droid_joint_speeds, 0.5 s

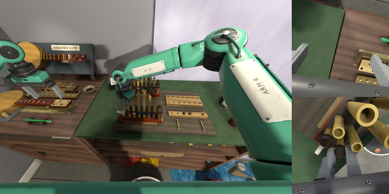R joints 109 0 -113 88 -68 69 123, 530 109 1083, 0 0 -100, -68 -73 0, 18. L joints 102 79 -85 110 98 -105 32, 481 467 1200, 0 0 -100, 0 100 0, 110. Torso joints 731. Base. Camera 136 3 1525, 72 -1 -70, -1 -100 0

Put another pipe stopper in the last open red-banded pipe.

[0.01, 0.00, 0.00, 0.01, 0.00, 0.00, 0.01, 0.75, 0.00, 0.00, 0.00, 0.01, 0.00, 0.00, 0.00, 0.00, 0.001, 0.000, 0.000, 0.000]
